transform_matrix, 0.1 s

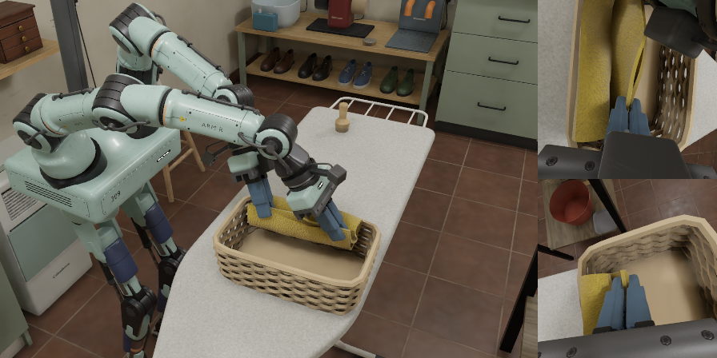R 685 -166 981, 54 8 -84, -5 -99 -12, 7. L 533 -164 981, 44 -30 -85, -5 -95 30, 6. Camera 900 -891 1632, -36 73 -58, 90 43 -2
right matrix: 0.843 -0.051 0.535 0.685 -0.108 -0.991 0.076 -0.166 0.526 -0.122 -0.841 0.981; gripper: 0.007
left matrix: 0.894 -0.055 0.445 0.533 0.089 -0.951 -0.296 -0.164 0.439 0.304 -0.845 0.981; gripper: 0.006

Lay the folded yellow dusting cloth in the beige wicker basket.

right matrix: 0.854 -0.044 0.519 0.687 -0.060 -0.998 0.015 -0.195 0.517 -0.044 -0.855 0.955; gripper: 0.000
left matrix: 0.896 -0.044 0.441 0.534 0.093 -0.954 -0.284 -0.195 0.433 0.295 -0.851 0.954; gripper: 0.000
